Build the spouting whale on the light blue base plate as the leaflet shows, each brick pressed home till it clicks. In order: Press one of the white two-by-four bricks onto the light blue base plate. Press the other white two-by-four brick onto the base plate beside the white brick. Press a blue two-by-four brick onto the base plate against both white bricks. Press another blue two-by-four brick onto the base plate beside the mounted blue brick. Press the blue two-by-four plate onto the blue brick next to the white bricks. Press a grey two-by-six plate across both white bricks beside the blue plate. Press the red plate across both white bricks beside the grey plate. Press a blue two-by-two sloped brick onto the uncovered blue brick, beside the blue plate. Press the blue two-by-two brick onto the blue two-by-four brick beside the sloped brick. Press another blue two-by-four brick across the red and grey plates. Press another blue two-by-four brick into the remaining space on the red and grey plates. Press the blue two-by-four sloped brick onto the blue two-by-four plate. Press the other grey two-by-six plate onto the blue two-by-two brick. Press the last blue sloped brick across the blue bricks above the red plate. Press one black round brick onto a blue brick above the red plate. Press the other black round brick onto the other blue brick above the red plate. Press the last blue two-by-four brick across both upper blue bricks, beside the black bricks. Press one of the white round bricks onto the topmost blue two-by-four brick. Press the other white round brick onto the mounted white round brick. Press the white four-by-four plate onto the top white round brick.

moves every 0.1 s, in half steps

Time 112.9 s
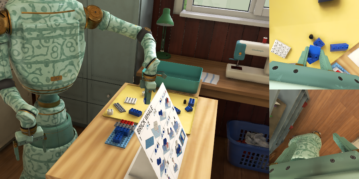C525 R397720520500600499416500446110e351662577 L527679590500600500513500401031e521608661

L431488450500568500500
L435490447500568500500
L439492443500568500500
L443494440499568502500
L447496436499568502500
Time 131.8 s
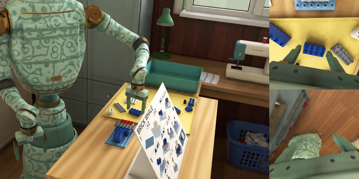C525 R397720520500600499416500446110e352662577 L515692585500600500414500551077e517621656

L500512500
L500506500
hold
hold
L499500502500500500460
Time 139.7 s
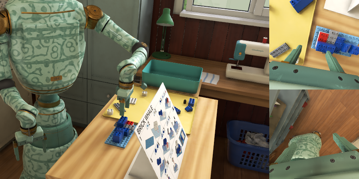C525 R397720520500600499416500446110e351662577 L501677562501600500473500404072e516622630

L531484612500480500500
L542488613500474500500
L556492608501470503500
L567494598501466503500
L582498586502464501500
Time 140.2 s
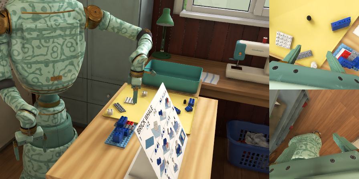C525 R397720520500600499416500446110e351662577 L513674588500600499496499400077e521610660

L592502571500464500500
L604504552500464500500
L612506536500464500500
L617510520501464498500
L617514507501466498500
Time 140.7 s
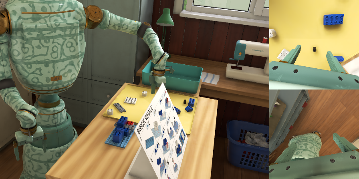C525 R396720520500600499416500446110e351662577 L545676601500600500533500406077e521603668

L614520495500468500500
L606524486498472499500
L584528484499478497500
L563528487502482496500
L535524488501488498500
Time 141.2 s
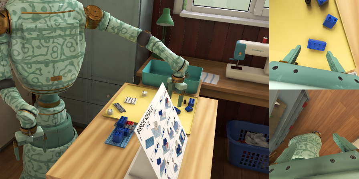C525 R397720520500600499416500446110e351662577 L568683599500600500553500415077e522611654

L514518494
L504510497
hold
L498500499501500498500
hold
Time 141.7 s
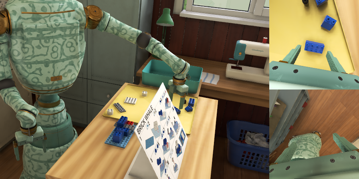C525 R397720520500600499416500446110e351662577 L569685598501600500554500416077e521612651

hold
L499512497
L499524497
L498532499499500502500
L498532499
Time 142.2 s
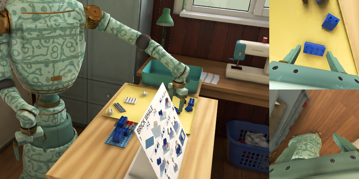C525 R397720520500600499416500446110e351662577 L568691598500600500554500416077e521615649

L500524500
L500514500
hold
hold
L499498502500500500460
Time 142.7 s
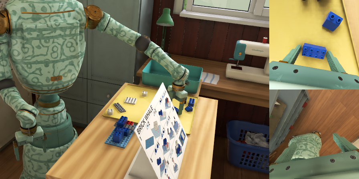C525 R397720520500600499416500446110e351662577 L568693597500600500554500416075e520616647

L499500502500500500460
L500500500500500500460
L500500500500500500490
L500500500500500500490
L500500500500500500490
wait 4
L500486500
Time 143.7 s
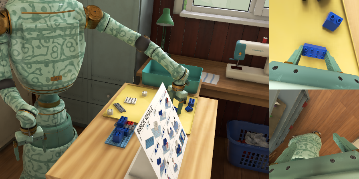C525 R396720520500600499416500446110e351662577 L568693598500600500554500416062e520616647

L497470501
L489452504
L472442506
L439446510500506500500
L407456512500512500500
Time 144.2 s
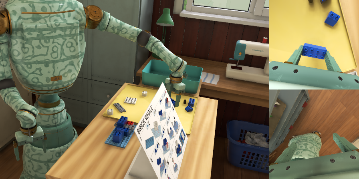C525 R397720520500600499416500446110e351662577 L562682598501600499552499415062e522610657

L386466508501520503500
L384474500501526503500
L386478488501532503500
L387482475501534503500
L392488457501536503500
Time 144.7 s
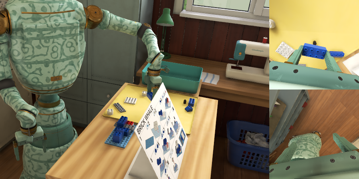C525 R397720520500600499416500446110e351662577 L532674597501600500530499405062e521604667

L401490439501536503500
L415492420500536500500
L430496407500536500500
L446502397499536502500
L461506391499534502500
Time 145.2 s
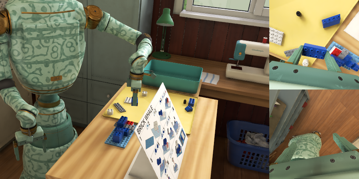C525 R397720520500600499416500446110e351662577 L511673574500600500496500400062e520615646

L474508391498532499500
L484512394498528499500
L490518412498522499500
L495520433498518499500
L502518461498512499500
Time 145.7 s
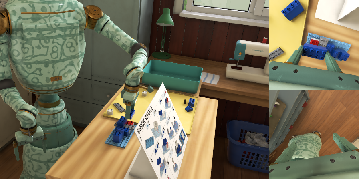C525 R397720520500600499416500446110e351662577 L507677549499600501472500404062e513621621

L502514483
L502508496
hold
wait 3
L500500500
L500502500
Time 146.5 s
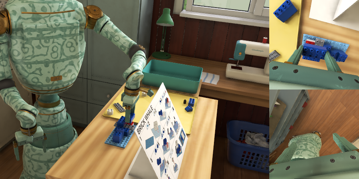C525 R397720520500600499416500446110e351662577 L507679547500600500470500405062e512622619

hold
hold
hold
L498506504500502500500
L496514503500504500500
L496520503
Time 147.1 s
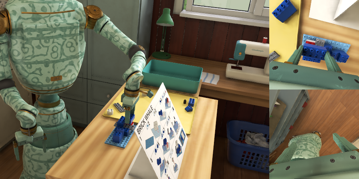C525 R397720520500600499416500446110e351662577 L507681547500600500469500405062e511623619

L497520501
L497516501
L497510501
L497508501
L499506502
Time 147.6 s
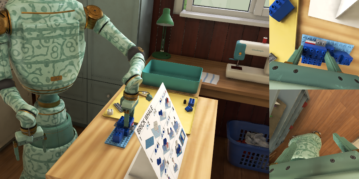C525 R397720520500600499416500446110e351662577 L506685547500600500469500405062e510625619

hold
hold
L500508500
L500516500
L499524502
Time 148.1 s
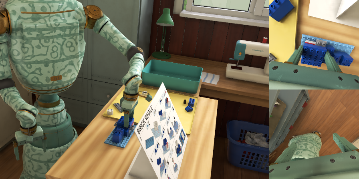C525 R396720520500600499416500446110e351662577 L506686547500600500468500405062e510625619

L499528502
L499528502
L499524502
L499516502
L499506502
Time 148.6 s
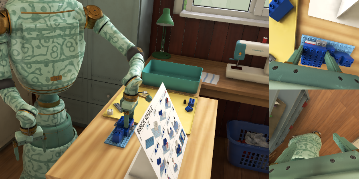C525 R396720520500600499416500445110e351662577 L506686547500600500468500405062e510626619

L499500502
L499496502
L500494500
hold
hold
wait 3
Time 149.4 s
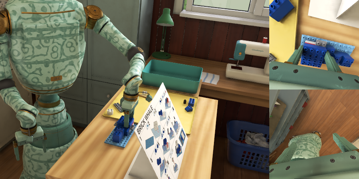C525 R397720520500600499416500446110e351662577 L506686547500600500469500405062e510625619

hold
hold
L497500501
L497502501500500500510
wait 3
L500498500
L500494500
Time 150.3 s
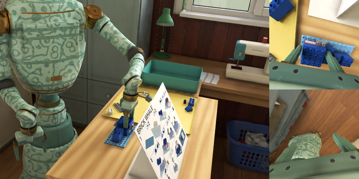C525 R397720520500600499416500446110e351662577 L506686547500600500469500405072e510625619

L500490500
L500486500
L501480503
L503476508
L504474513500502500505
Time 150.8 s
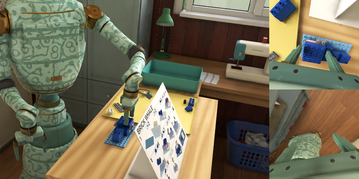C525 R397720520500600499416500446110e351662577 L506682548500600500469500405072e511623620

L508480520498510499500
L513488527499520497500
L514494530499532497500
L517496529498542495500e507504535
L519498529496550494500
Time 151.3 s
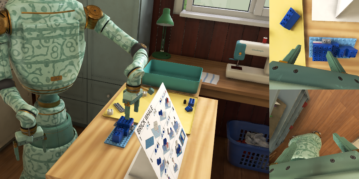C525 R397720520500600499416500446110e351662577 L510679554502600498448500415077e515622628

L520498528495556493500
L523498525494558495500
L524498523494558495500
L523500521494558495500
L524500519491558496500
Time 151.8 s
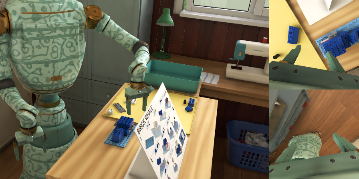C525 R397720520500600499416500446110e351662577 L516678561505599490411500454077e517622639

L527502518492558498500
L528502516492558498500
L527502513492558498500
L528502512492558498500
L529504510491558500500
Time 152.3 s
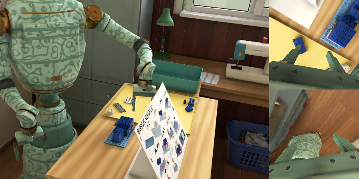C525 R397720520500600499416500446110e351662577 L523679565499598482400500506077e518620647

L530506508490558502500
L529504505490558502500
L529506505492558503500
L527508504494558504500
L526508502494558504500
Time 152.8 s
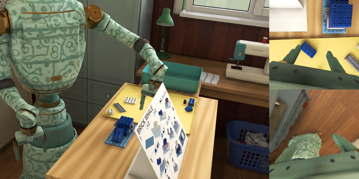C525 R397720520500600499416500446110e351662577 L531681567485596479418500557077e518620647

L526510502494554504500
L524512501494548504500
L517514502496538504500
L511514501496528503500
L504510500497518501500
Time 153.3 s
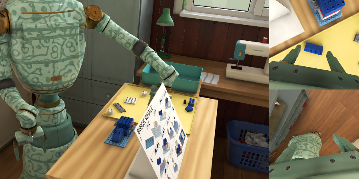C525 R397720520500600499416500446110e351662577 L536685567472595483447500585077e517622639

L502504501500510500500
L500502500
hold
hold
hold
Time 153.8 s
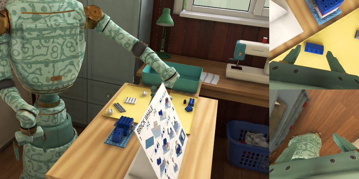C525 R397720520500600499416500446110e351662577 L537686567472595484451500587077e516622638

L500512504
L500524504499500497500
L499526502
L499520502
L499516502
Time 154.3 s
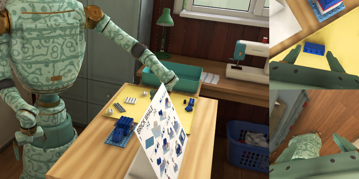C525 R397720520500600499416500446110e351662577 L537691567473595484451501587077e515624638

L500510500
L500504500
hold
L500500500500498500460
L500500500500498500460
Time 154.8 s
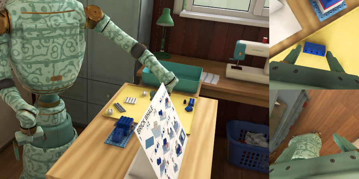C525 R397720520500600499416500446110e351662577 L537692567473595483450501587063e515625637

L497500501500500500460
L497498501500502500490
L500498500500500500490
L500498500500500500490
hold
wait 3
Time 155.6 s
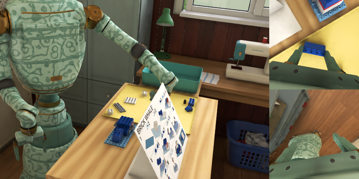C525 R397720520500600499416500446110e351662577 L537692567473595484451501587062e515625637

L500486500
L499472502
L488456505
L473446513500498500500
L442450527500492500500
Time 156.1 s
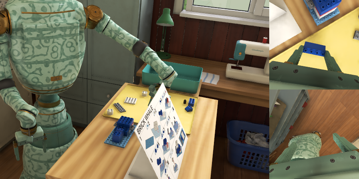C525 R397720520500600499416500446110e351662577 L534684569473595483450501587062e517622643

L412462537502486501500
L395472535501478503500
L391478522499468502500
L392482493499462502500
L399486461501458503500
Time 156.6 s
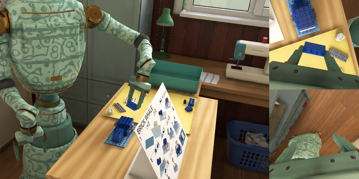C525 R396720520500600499416500446110e351662577 L508676574479595477431502572062e518618659

L425492427501458503500
L455496402499458502500
L481502390498460499500e475544403
L496506391498462499500
L505510409498470499500
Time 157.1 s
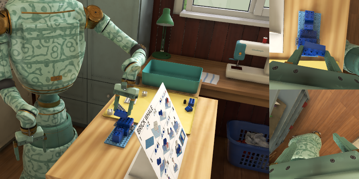C525 R397720520500600499416500446110e351662577 L497676549488595471409501541062e513628637

L510510431498478499500
L508510457498486499500
L506510479500492500500
L504506493
hold
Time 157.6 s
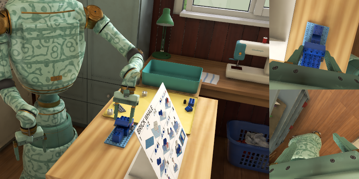C525 R397720520500600499416500446110e351662577 L499678538491595469405501530062e510630627

hold
hold
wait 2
L500502500
hold
L499500502
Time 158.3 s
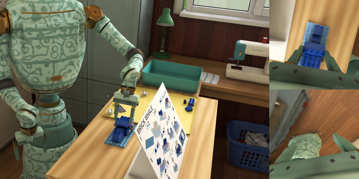C525 R397720520500600499416500446110e351662577 L499679538491595469405501530062e509630627

hold
hold
L499504502
L499510502498502499500
L499510502
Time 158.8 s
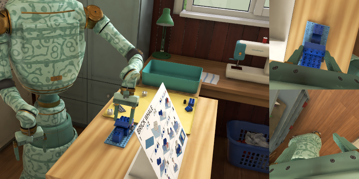C525 R397720520500600499416500446110e351662577 L499680538491595469405502531062e509630628

L499508502
L501506503
L501504503
L501508503
L499512502
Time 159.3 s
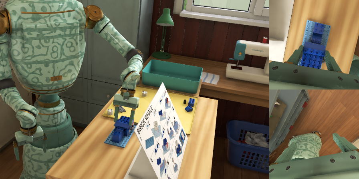C525 R397720520500600499416500446110e351662577 L499682539491595469405502531062e509631628

L497514501
L498512499
L500510500
hold
hold
L500494500
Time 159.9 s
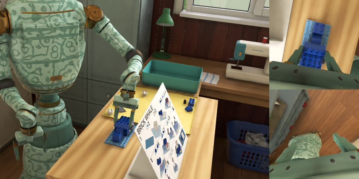C525 R396720520500600499416500445110e351662577 L499683539491595469405501531062e508632628

L500480500
L498470499
L498472499
L498484499
hold
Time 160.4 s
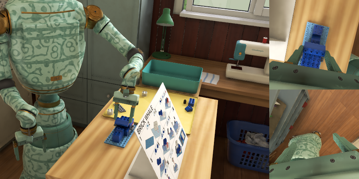C525 R396720520500600499416500446110e351662577 L499678538492595469405502531062e510630628

hold
hold
L502508501501500503500
L502514501
L501514503
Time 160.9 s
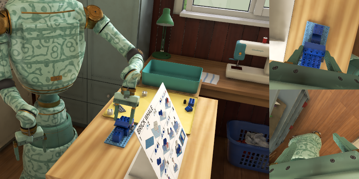C525 R397720520500600499416500446110e351662577 L499680538490595469405500531062e509630628

L499508502
L499506502
L501504503
L501508503
L499512502
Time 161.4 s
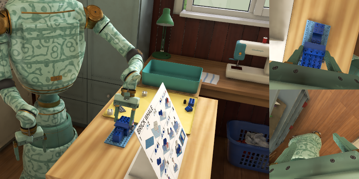C525 R397720520500600499416500446110e351662577 L499682539490595469405500531062e509631628

L497514501
L500512500
L500510500
hold
hold
L500494500
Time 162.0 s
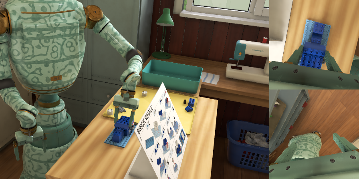C525 R396720520500600499416500446110e351662577 L499683539490595469405501531062e508631628

L500480500
L501470498
L498472499
L498484499
hold
